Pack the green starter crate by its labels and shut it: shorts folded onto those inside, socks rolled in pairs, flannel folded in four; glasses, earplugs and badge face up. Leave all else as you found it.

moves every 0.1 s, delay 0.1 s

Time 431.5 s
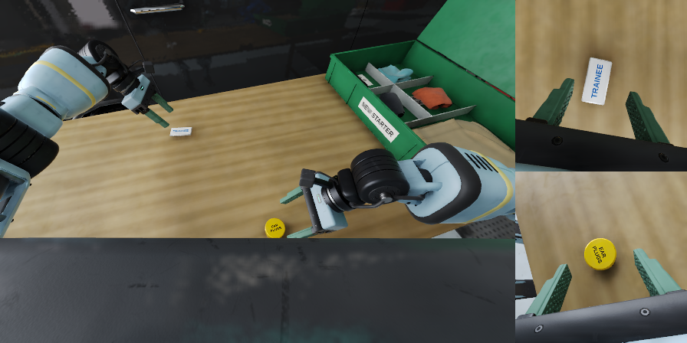C558 R518609284441581493488500599078e626565272 L423610374546589503506500400066e401555296 E500558

R498503500 L502504500500500501497
R495510498 L505511501
R492516497 L508518501500499500500
R492517497 L509519501
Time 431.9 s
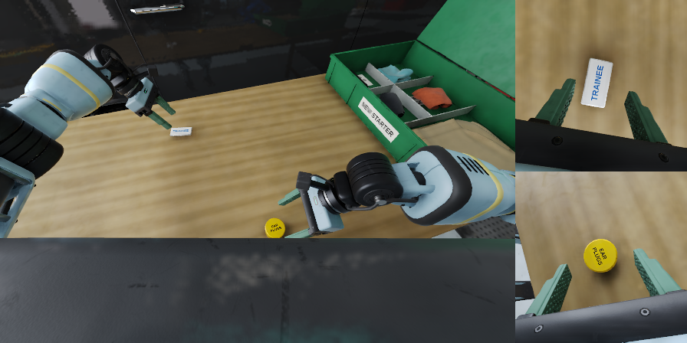C558 R517612284441581493488500599078e625566273 L425613375545589503507500400063e402556296 E500558

R492516497 L509519502500500500497
R492516497 L509519502
R493515498500500500497 L508516501
R496512499 L504511500
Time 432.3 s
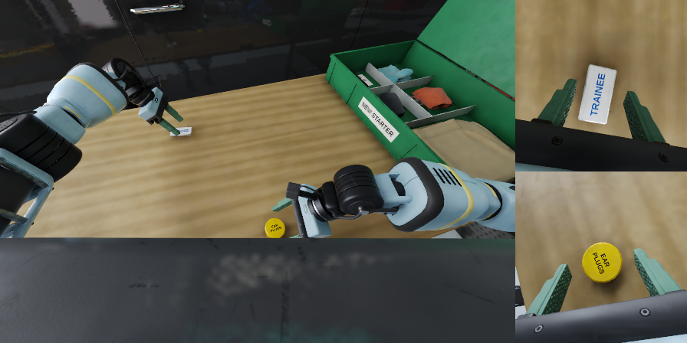C558 R513619283441581493488500599078e622572273 L429621375545589503507500400060e407560298 E500558

R498509499 L500508500
R499508499 L499507500
R499508500 L500506500500500500497
R498508500 L501506500
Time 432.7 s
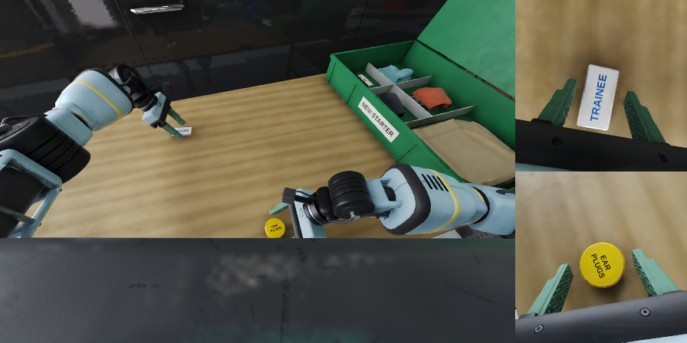C558 R512623282441581493488500599075e620574273 L429625375545589503507500400060e410561298 E500558

R499507500 L500505500
hold
R500500500
R500500500500500500496 L500500500500500500496
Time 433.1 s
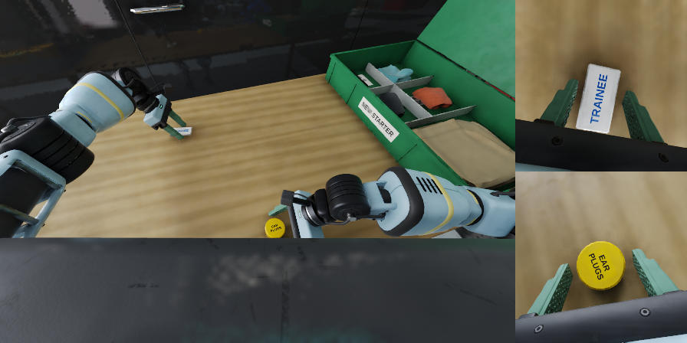C558 R512625282441581493488500599075e620576273 L429627375545589503507500400057e411562298 E500558

hold
R500500500500500500496 L500500500500500500496
hold
R500500500500500500496 L500500500500500500496
